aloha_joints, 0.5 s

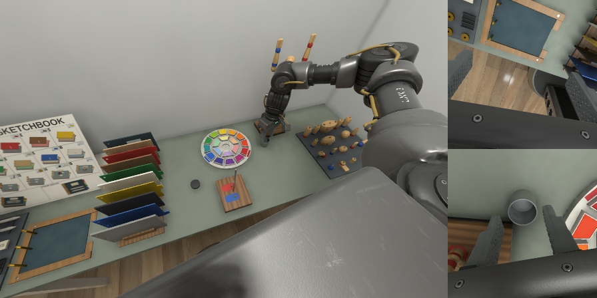R joints 91 54 -111 97 -70 -2 120, 494 -423 63, 0 0 -100, -22 98 0, 47. L joints -29 136 22 111 -59 31 140, 456 439 310, 0 0 -100, 0 -100 0, 110. Torso joints 692. Base. Head -25 53. Camera 118 -32 640, 54 -25 -80, -42 -91 0
[-0.502, 2.380, 0.378, 1.940, -1.036, 0.536, 2.452, 1.00, 1.591, 0.944, -1.944, 1.691, -1.217, -0.028, 2.091, 0.43, 0.692, 0.000, 0.000, 0.000, -0.434, 0.927]

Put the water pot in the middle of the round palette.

[-0.503, 2.381, 0.378, 1.940, -1.036, 0.536, 2.452, 1.00, 1.544, 0.931, -1.947, 1.655, -1.178, -0.049, 2.075, 0.43, 0.692, 0.000, 0.000, 0.000, -0.433, 0.927]
